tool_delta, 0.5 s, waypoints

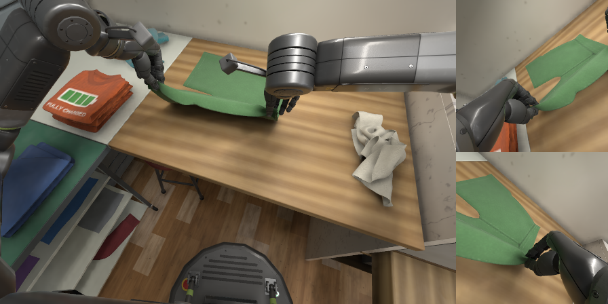R 106 381 356, 0 100 -1, 31 1 95, 0, tips 16 39 125, 23 54 127, 6 54 127, -12 47 122, -28 49 109. L -176 321 388, 0 100 0, -31 0 -95, 0, tips 14 -41 124, 22 -53 126, 1 -51 125, -12 -47 122, -28 -49 109. Base. Head 5 50. Camera 1255, -1 86 51, 100 1 0

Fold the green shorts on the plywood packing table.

R500523485500500500499t506547471i495471485m499483491r500500500l500501500 L499456472500500500500t507456472i496527485m504513493r500500500l500500500 B500500500 E500500
